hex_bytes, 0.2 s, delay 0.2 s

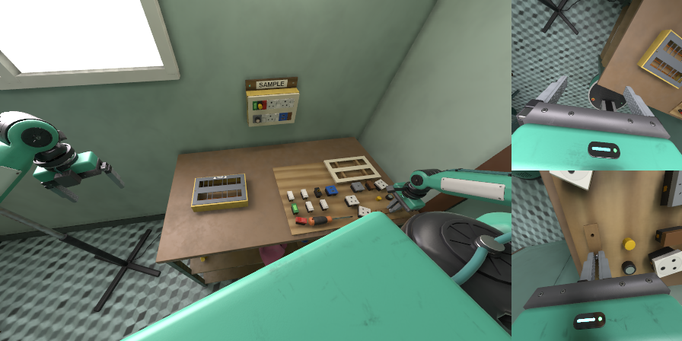R 604 680 373, 0 100 0, -14 0 99, 8. L -469 419 288, 0 100 0, 91 0 41, 110. Base. Head -24 49. Camera 714, 0 75 66, 100 0 0

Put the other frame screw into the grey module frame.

88B81D64C800800800EF7800800800800800800000800800800800800
